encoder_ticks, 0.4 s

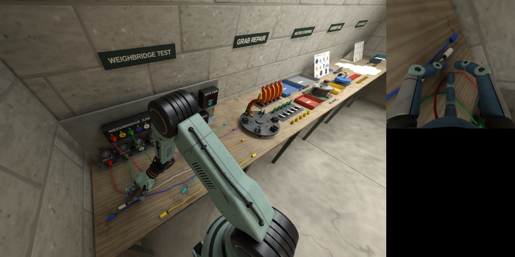R joints -14 46 117 -86 -52 75, 399 308 893, -1 82 -57, 86 30 41, 19, tips 0 -18 146, 15 8 146, -15 9 146. Torso joints 310. Base. Camera 40 167 1567, 62 -38 -69, -52 -85 0
1893,2567,3378,1068,1455,2899,19,0,-18,146,15,8,146,-15,9,146,310,0,0,2048

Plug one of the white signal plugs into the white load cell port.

1885,2567,3378,1076,1459,2899,28,0,-24,146,21,12,146,-21,12,147,310,0,0,2048
